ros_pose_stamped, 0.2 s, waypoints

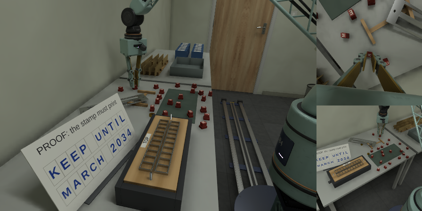R 861 -241 38, 0 0 -100, 60 80 0, 18. Base. Camera 511 770 413, 18 -88 -43, -98 -22 3
pose: {position: {x: 0.8615, y: -0.2409, z: 0.0379}, orientation: {x: 0.319, y: 0.948, z: -0.001, w: 0.000}}
gripper: {position: 0.0185}
base: {forward: 0.0000, left: 0.0000, turn_left: 0.000}

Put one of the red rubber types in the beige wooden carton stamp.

pose: {position: {x: 0.8564, y: -0.2324, z: 0.0559}, orientation: {x: 0.356, y: 0.935, z: -0.001, w: 0.001}}
gripper: {position: 0.0088}
